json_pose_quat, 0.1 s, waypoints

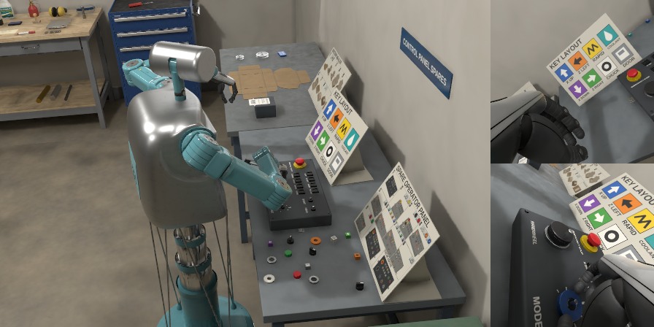R 406 76 53, -1 -1 -100, 86 51 -1, 20, tips 17 22 107, 17 70 108, 6 45 63. L 312 420 319, 0 1 -100, -100 -1 0, 8, tips 15 -35 125, 24 -58 125, 6 -59 126. Base. Camera -232 -1640 1304, 24 82 -53, 95 -31 -6
{"right": {"position": [0.406, 0.076, 0.053], "rotation": [0.003, -0.493, -0.870, 0.004], "gripper": 0.020, "thumb": [0.017, 0.022, 0.107], "index": [0.017, 0.070, 0.108], "middle": [0.006, 0.045, 0.063]}, "left": {"position": [0.312, 0.420, 0.319], "rotation": [0.003, -0.709, 0.705, 0.000], "gripper": 0.008, "thumb": [0.015, -0.035, 0.125], "index": [0.024, -0.058, 0.125], "middle": [0.006, -0.059, 0.126]}, "base": [0.000, 0.000, 0.000]}

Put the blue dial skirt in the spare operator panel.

{"right": {"position": [0.406, 0.075, 0.069], "rotation": [0.001, -0.488, -0.873, 0.003], "gripper": 0.026, "thumb": [0.017, 0.019, 0.107], "index": [0.017, 0.073, 0.108]}, "left": {"position": [0.313, 0.420, 0.319], "gripper": 0.009, "thumb": [0.015, -0.035, 0.124], "index": [0.024, -0.060, 0.126], "middle": [0.007, -0.059, 0.125]}}
